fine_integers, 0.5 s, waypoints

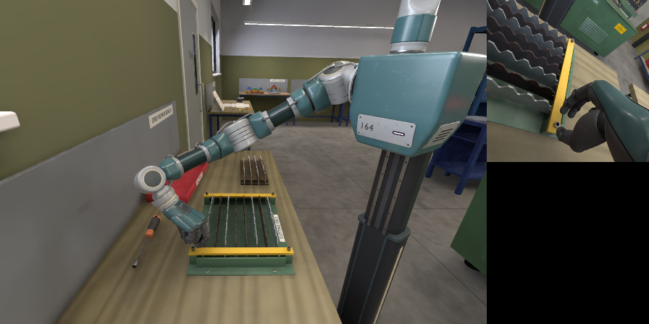R 526 -221 83, 1 -1 -100, -75 66 -2, 21, tips 15 29 124, 24 64 125, 6 66 124, -10 41 63, -22 40 57. Base. Camera 669 304 553, -47 -80 -38, -86 50 2
52597,-22052,8293,-13005,28534,-245,2120,1530,2879,12401,2383,6405,12508,634,6593,12443,-973,4061,6256,-2187,3987,5663,0,0,0

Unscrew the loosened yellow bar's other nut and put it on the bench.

48362,-19816,9814,-638,31283,-248,2081,1475,2901,12401,2383,6371,12513,634,6489,12535,-972,4078,6539,-2138,3933,5927,2,0,-1
